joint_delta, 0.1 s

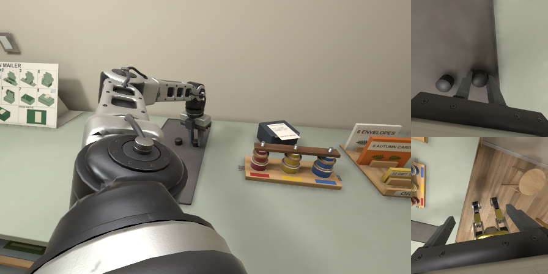R joints 130 6 -91 69 -53 106 -112, 398 14 380, 0 0 -100, 0 -100 0, 110. L joints 67 94 -87 63 -79 73 4, 268 688 23, 0 0 -100, 61 -80 0, 31. Torso joints 356. Base. Head 69 33. Camera 73 83 450, 31 78 -54, 93 -36 0

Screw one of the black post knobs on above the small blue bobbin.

R500501500502500500501500 L510510524511483529507492 B500500500
